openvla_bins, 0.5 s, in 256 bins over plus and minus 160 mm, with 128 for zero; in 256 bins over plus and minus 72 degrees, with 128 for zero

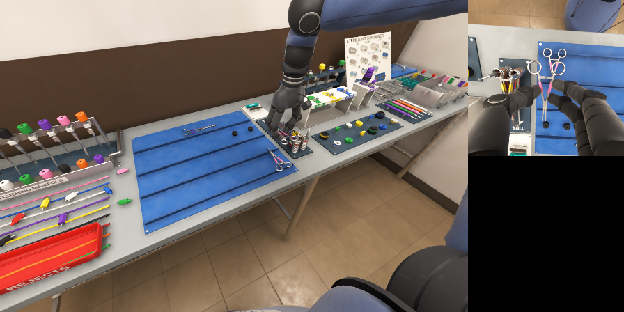R 173 -90 682, 1 71 71, -90 31 -30, 14, tips 0 -20 176, 15 19 178, -15 14 177. Base. Head -14 44. Camera 538, 0 -71 -70

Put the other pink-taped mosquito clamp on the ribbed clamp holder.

79 193 128 128 128 128 0 128 128 128 128 128 128 128 128 128 128 128 128 128 128
